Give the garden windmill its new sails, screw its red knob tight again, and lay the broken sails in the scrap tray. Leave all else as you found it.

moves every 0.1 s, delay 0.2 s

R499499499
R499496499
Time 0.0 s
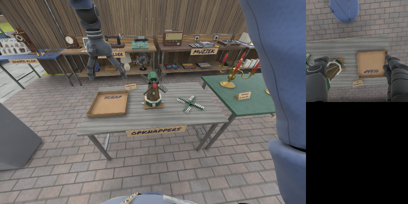C543 R437567378500600500400500504152t500408677i515590678m485590678e538463336

R499490499e499492501
R499481498e499483502
R499475498e499479502
R499475499e499480501
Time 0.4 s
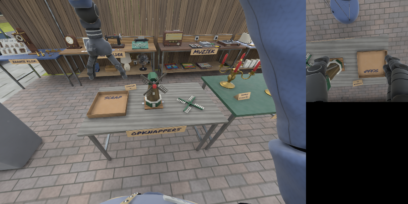C543 R436566378500600500400500504152t500408677i515590678m485590678e538464336

R500477499e499480500
R500482499e499483502
R499490499e499490503
hold
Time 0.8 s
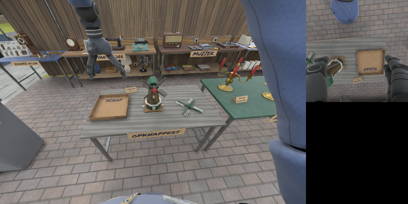C543 R437566378500600500400500504152t500408677i515590678m485590678e538464336

hold
hold
hold
hold
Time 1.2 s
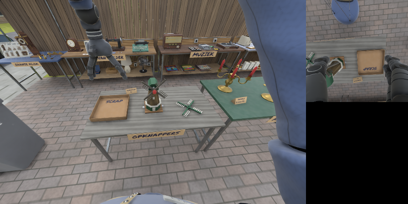C543 R436567378500600500400500504152t500408677i515590678m485590678e538463336

B500503498
B499510495
B499519490
B498528486
B498537482
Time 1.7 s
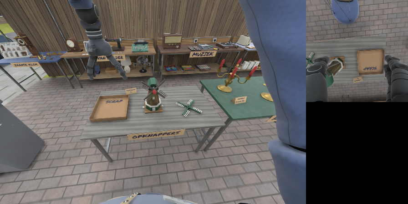C543 R436567378500600500400500504152t500408677i515590678m485590678e537463336

B498544478
B497551474
B497556471
B497561469
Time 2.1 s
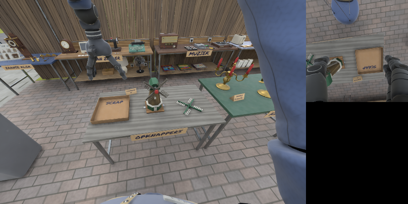C543 R436567378500600500400500504152t500408677i515590678m485590678e537463336

B497565467
B497568465
B497569465
B497568466
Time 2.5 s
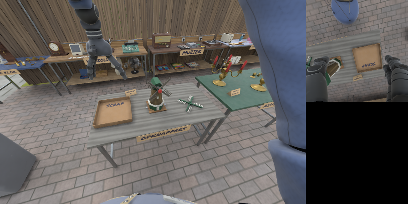C543 R436567378500600500400500504152t500408677i515590678m485590678e537463336

B497566467
B497564468
B498560469
B498554472
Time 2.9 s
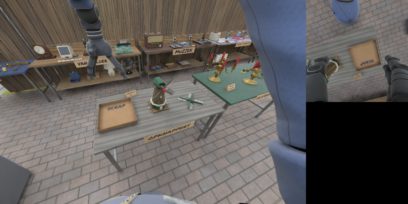C543 R436567378500600500400500504152t500408677i515590678m485590678e539463336

R501499499 B497548476
B498541479
B498534483
B498525487
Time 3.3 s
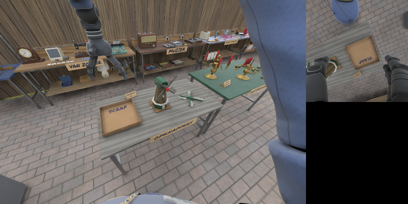C543 R437567378500600500400500504152t500408677i515590678m485590678e539463336

B499516492
hold
hold
hold
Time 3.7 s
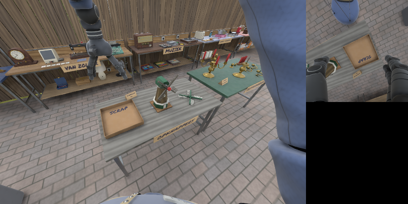C543 R437567378500600500400500504152t500408677i515590678m485590678e539463336

hold
hold
hold
hold
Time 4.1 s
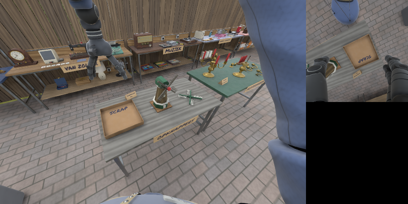C543 R436567378500600500400500504152t500408677i515590678m485590678e538463336

hold
R509503500502500503500t500503500i500497500m500497500
R519508502504500505500t500512500i500489500m500489500e538506510
R531513505505501509500i500488500m500488500e557506509
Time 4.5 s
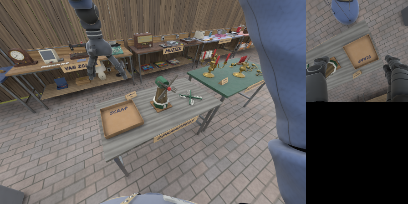C543 R436567378500600500400500504152t500408677i515590678m485590678e538463336

R537515506506502512500t500510499i500490499m500490499e573512510
R540516505507502514500t500507499i500490499m500490499e582521511
R539516505507502515500t500506500i500489500m500489500e583527509
R538516505506503515500t500506500i500488500m500488500e582532505
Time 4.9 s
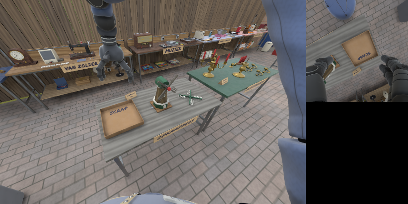C543 R448572380488599508401487505133t500421677i515577678m485577678e561466340

R537516505506503516500t500507500i500488500m500488500e580537501
R536516505505504516500t500508500i500488500m500488500e579539496
R536515505505504516500t500508500i500488500m500488500
R536516505505505516500t500508500i500488500m500488500
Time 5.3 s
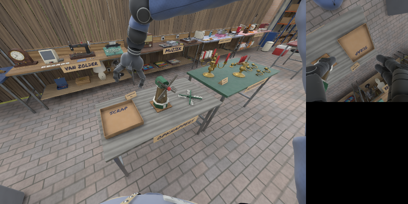C543 R464580383466592519407464506111t500429677i515563678m485563678e596478341

R536517505504506516500t500509500i500488500m500488500e573551484
R536518505503506516500t500509500i500488500m500488500e571551478
R536517504503506516500t500510500i500488500m500488500
R537517504504508516500t500509500i500495500m500495500
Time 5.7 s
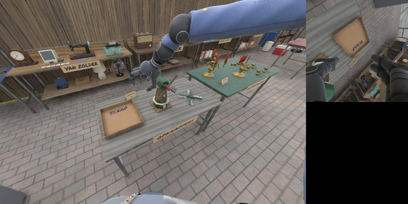C543 R480587386447580529419442510086t500440677i515548678m485548678e628498336

R537518504503509516500t500511500i500495500m500495500
R537518504503509515500t500512500i500496500m500496500e554555461
R536519504503510515500t500512500e547551459
R535519504504510514500t500503499i500496499m500496499e542550458
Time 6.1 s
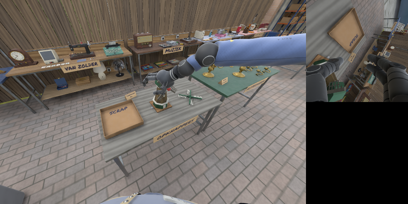C543 R496594389434563539437424515064t500452677i515538678m485538678e654521323

R535519504504511514500t500511497i500489498m500489498e537548457
R535520503504512513500t500504500i500498500m500498500e531545458
R535520503505513513500t500512498i500494499m500494499e527543459
R534520503506513512500t500498501i500505501m500505501
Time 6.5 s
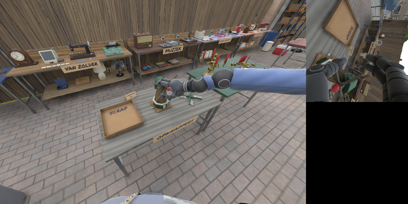C543 R512602392429546553457412519047t500463676i515532677m485532677e671541306

R533520503507513511500t500496501
R530521503507513511500
R528520504508513510500
R525519506509513509500e501534490
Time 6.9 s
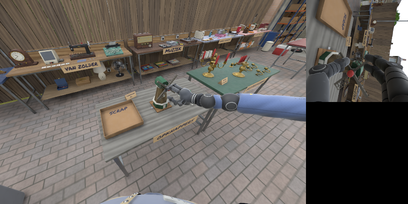C543 R527611394434529569477405519043t500466676i515532678m485532678e681558290

R520517507509512508500e497532498
R513513507509510507500e493530506
R507508507508508506500
R501504507507506504500
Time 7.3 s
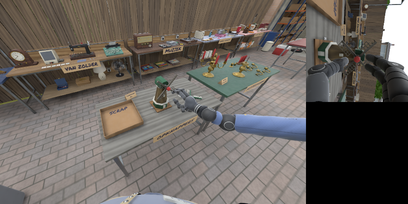C543 R540619397446513583493401511047t500464676i515534678m485534678e682572285

R497502507505504503500
R496501505503503502500
R497499501
hold
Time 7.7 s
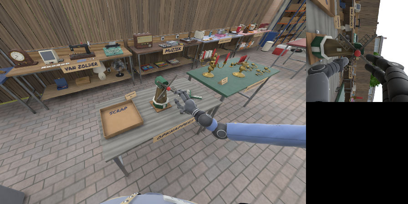C543 R542622400453502588500400502047t500464676i515534678m485534678e678581289

R498498499501500500500
hold
Ri500499500m500499500
R498498502499500502500t500503500i500498500m500498500
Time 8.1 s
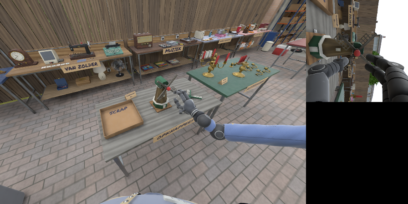C543 R542622401454500589501400500047t500464676i515534678m485534678e677583291

R496498506498500504500t500511497i500491498m500491498
R494498511496500507500t500504500i500497500m500497500
R493499515494500510500t500512497i500490498m500490498
R491499518494500512500t500497502i500502501m500502501
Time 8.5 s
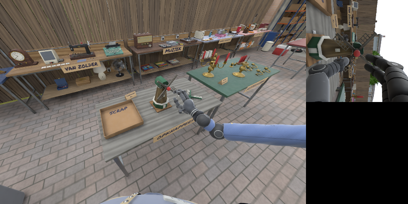C543 R541622402454500589504400502040t500468676i515531677m485531677e677583292

R489498520493500513500e491500516
R489498520492500514500e491499516
R489498518493500513500e491501514
R490499515494500511500t500499500
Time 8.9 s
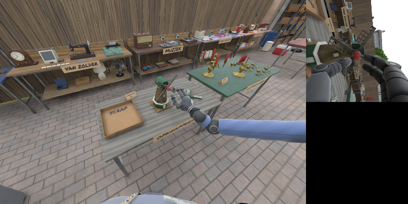C543 R538622411454500589521403511035t500471676i515528678m485528678e673584298

R492499512495500509500
R494499509496500507500
R495498507497501505500
R495498507
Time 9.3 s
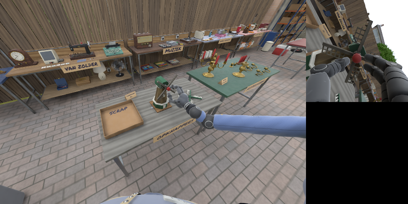C543 R534622418454500589538410520039t500468677i515530678m485530678e670585303

R494499507500500501500
R495499506
R496498505
R497498503
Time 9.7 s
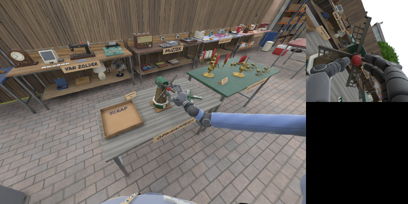C543 R532622422454500589543412522039t500468677i515530678m485530678e668586306

hold
hold
hold
hold
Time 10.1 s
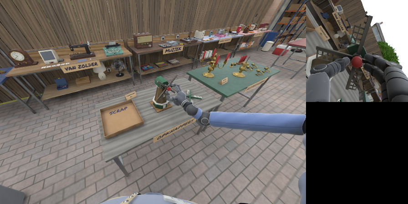C543 R531622423454500589543413522039t500468677i515530678m485530678e667587307

hold
R498497499
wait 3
Rt500505500i500495500m500495500
hold
Rt500505500
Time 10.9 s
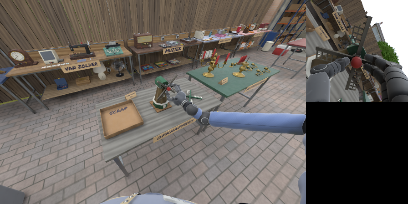C543 R531622423454500589543412522039t500468677i515530678m485530678e667586307

Rt500505500i500495500m500495500
Rt500501500
Ri500495500m500495500
R499498499t500499499i500495500m500495500
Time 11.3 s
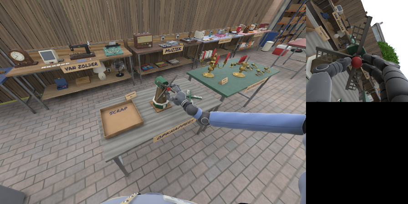C543 R531622423454500589543412522029t500473677i515525678m485525678e667586307

Ri500495500m500495500
Ri500495500m500495500
Ri500495500m500501500
Ri500495500m500501500
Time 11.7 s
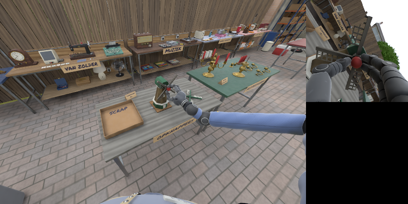C543 R531622423454500589543412522024t500472677i515519678m485519678e667586307

Ri500500499m500498500
Rt500510497i500494497m500491497
Rt500518494i500488495m500485495
Rt500518493i500487495m500485494
Rt500518493i500487495m500484494
R499498498505500490500t500521492i500485494m500482493e501493502
R499498498514500473500t500523491i500483493m500480492
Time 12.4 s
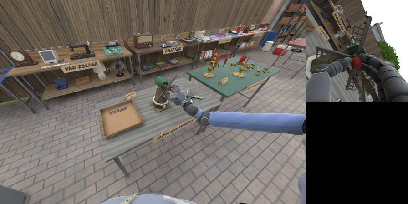C543 R531622423454500589543412522018t500475676i515514677m485518678e667587307

R499499498520500462500t500524490
R499498498522499458500e500491503
R499498498523499457500e499487506
R500498499523500457500
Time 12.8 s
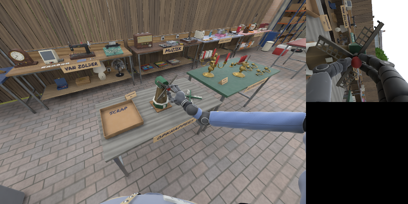C543 R531621423454500589511401505017t500475676i515513677m485516678e666584309

R500498499523500457500e499491504
R500497499522500457500
R500497499522500457500e499488505
R500496499523500457500
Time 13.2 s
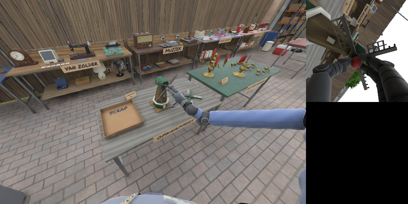C543 R531622423453499589449418473017t500475676i515513677m485516678e666580311

R500496499523500458500e498490505
R500496498523500458500e498489505
R500495498523500458500e498489505
R500495498523500458500e498490505
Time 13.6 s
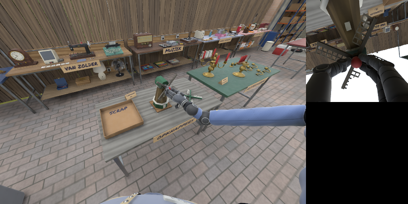C543 R531622423453500589414477455017t500475676i515513677m485516678e665576313

R499495498523500458500e498489505
R499494498523500458500e497489506
R499494498523500458500e497488506
R498495498523500458500i500482492m500480491e497488506
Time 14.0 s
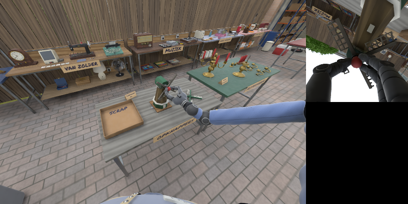C543 R531622423453500588422548459017t500475676i515514677m485517678e663571316

R498495497523500458500e497490505
R498495497523500458500e496490506
R498495497523500458500e495490507
R497496497523499458500e495491507
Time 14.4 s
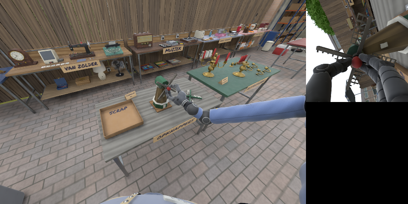C543 R532622423454501589470594484017t500476676i515514677m485517678e662566319

R497496497523499458500e495491507
R497496497523499458500e495491507
R497497497523499458500m500478490e495491506
R498497497519500464500
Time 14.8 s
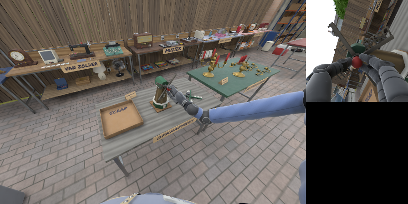C543 R532622423454501589533593517017t500476675i515514677m485518678e659561322

R498497497511500481500
hold
hold
Rt500519492i500484493m500481492
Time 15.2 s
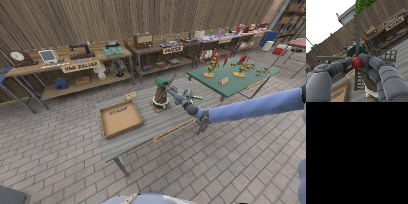C543 R532622423454501589572559537017t500477675i515514677m485518678e658559324

Rt500508497i500493497m500492497e505507494
R498498497499499501500t500499500i500501500m500501500e507509492
R498498497499499502500t500498500i500502500m500501500e506510493
R498498497499500503500t500497500i500502500m500502500e506511492
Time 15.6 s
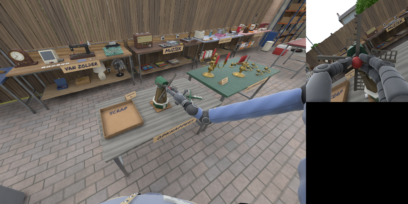C543 R532622423454500589572559537018t500476675i515515678m485518678e658560323

R499500497498500504500t500496500i500503500m500502500e506513492
R500500498496500507500t500495500i500510499m500508499e508513489
R500500498494500511500t500498501i500511500
R500499498488500524500i500509500m500505500
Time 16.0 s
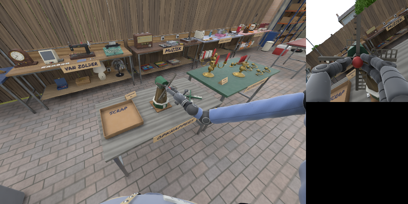C543 R531621423454500589570562536025t500473676i515519678m485523679e661564321

R499499499481500536500i500503500m500501500
R499499499478500542500e505510492
R499498499478500543500i500499500
R499499499477500542500e504508493
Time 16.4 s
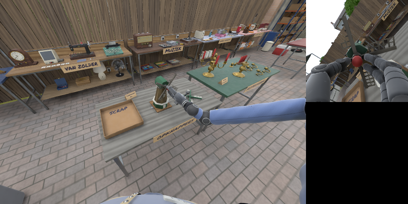C543 R532622422454500589543588522036t500471677i515529678m485529678e663569317

R499499499477500542500
R499499499477500543500e504508493
R499499499478500543500
R499498499478501543500e503509494
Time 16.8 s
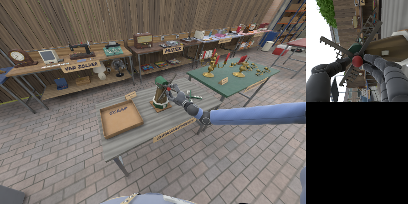C543 R532622422453500589480597489035t500471677i515529678m485529678e665574314

R499499499477501543500
R499498499477500543500
R499499498478500542500e504509492
R499498499478500542500
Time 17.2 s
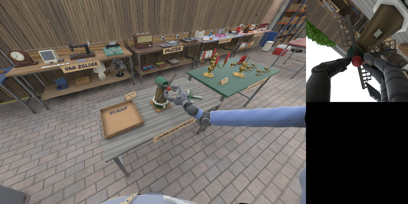C543 R532622423454500589426556462035t500471677i515529678m485529678e666578312

R498498499477500543500e503506494
R499499499477500543500
R499498499478500542500e502508494
R499499499478500542500
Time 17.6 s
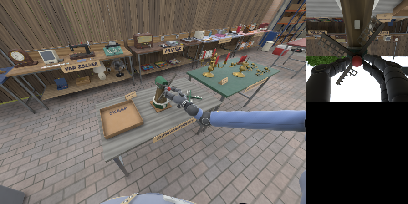C543 R532622422454500589412486454035t500471677i515529678m485529678e667582309

R499499499477500543500e502508494
R499499499477501543500
R499498499477501542500e502507494
R499499499478500543500
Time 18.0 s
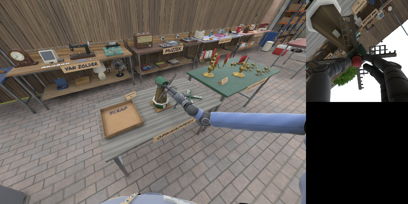C543 R532622422454500589444423470035t500471677i515529678m485529678e667586307

R499498499478500543500e502507494
R499499499477500542500
R499498499478500542500e502506494
R499500498478500543500
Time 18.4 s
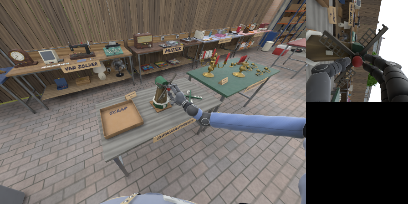C543 R532622422454500589504400502035t500471677i515529678m485528678e668590305

R499498499478500543500e501508494
R499499499477500542500
R499498499484500529500
R498498499494500512500
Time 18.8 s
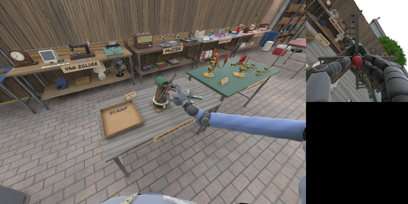C543 R532622422454500589563429533035t500471677i515529678m485528678e668593302

R498498499
hold
Rt500502500i500499500m500498500
Rt500505500i500496500m500495500
